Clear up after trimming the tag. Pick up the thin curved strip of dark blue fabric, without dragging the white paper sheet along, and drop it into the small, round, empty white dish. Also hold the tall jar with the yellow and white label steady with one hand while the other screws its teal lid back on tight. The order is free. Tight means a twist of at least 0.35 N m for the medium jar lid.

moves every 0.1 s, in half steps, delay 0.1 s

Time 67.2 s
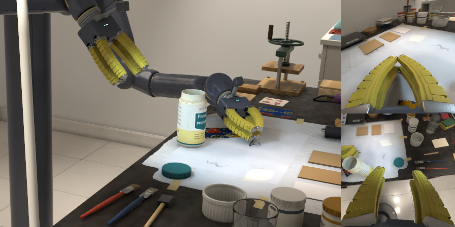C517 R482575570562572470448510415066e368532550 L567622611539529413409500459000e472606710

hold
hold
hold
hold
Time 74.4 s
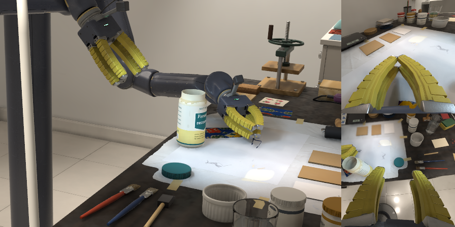C517 R482575570562572470448510415066e368532550 L567621611539529413409500459000e472606710

hold
hold
hold
hold
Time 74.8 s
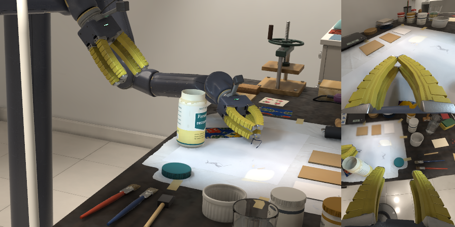C517 R482575570562572470448510415066e368532550 L567621611539529413409500459000e472606710

hold
hold
hold
hold
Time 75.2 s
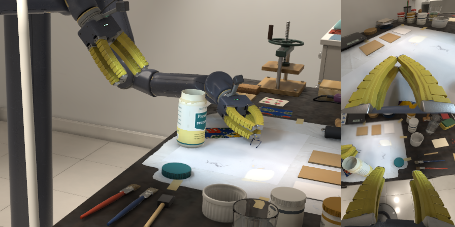C517 R482575570562572470448510415066e368532550 L567621611539529413409500459000e472606710

hold
hold
hold
hold
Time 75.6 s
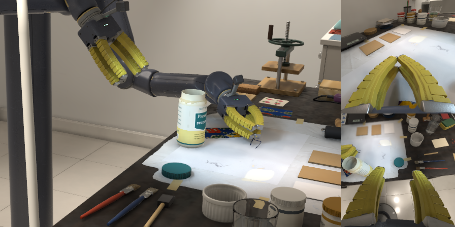C517 R482575570562572470448510415066e368532550 L567621611539529413409500459000e472606710

hold
hold
R500500500500500500480 L501480493500508500500
L500460484500516500500
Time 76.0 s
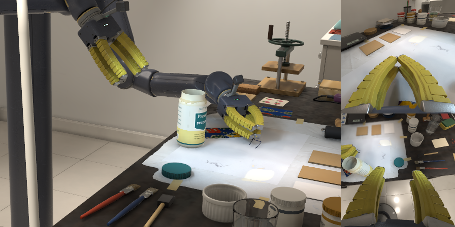C517 R482575570562572470448510415066e368532550 L567621611539529413409500459000e472606710

L501444480501522498500
L495444478502524501500e554480504
L494442476502524501500
L486444476500522500500
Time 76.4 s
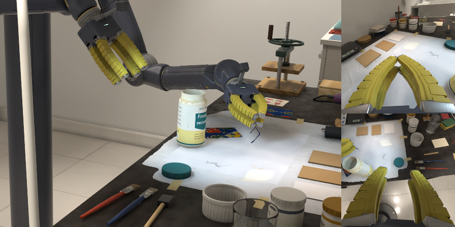C517 R482575570562572470448510415051e368532550 L567610607525530408404500474000e481603712

L485442477500522500500
L482444477502520501500
L482444477500520500500
R503502500498500499500 L478446476500520500500e533478489
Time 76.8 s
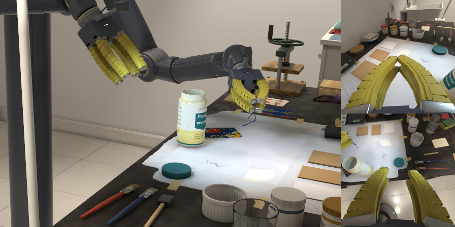C517 R482575570562572470448510415047e368532550 L563599602512531406401500488000e491598712

R514508502494498492500 L478446474500518500500
R526514503490498484500 L475450471500516500500
R535520505487498478500 L469456469499516502500
R540522505484498476500 L466460466497514500500
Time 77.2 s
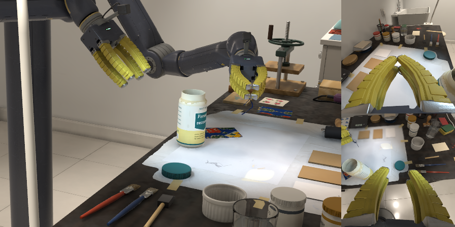C517 R486577571567566467449509414047e368536551 L558588597500531405400500500000e497594710

R543524505482496475500 L460468464497512500500
R543524505482496472500 L458474463498510499500
R542524506482496472500 L455480460500508500500e490496471
R542524506482498472500 L455486460499508502500e483500467
